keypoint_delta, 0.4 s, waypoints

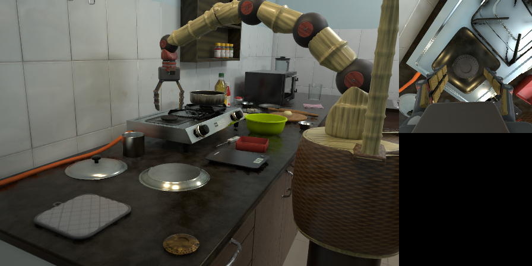R -133 256 1492, 0 100 0, 96 0 30, 96. Base. Camera 425, 1 25 97, 100 -2 0

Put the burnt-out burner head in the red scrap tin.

R500542500504499503496499500 B500500500
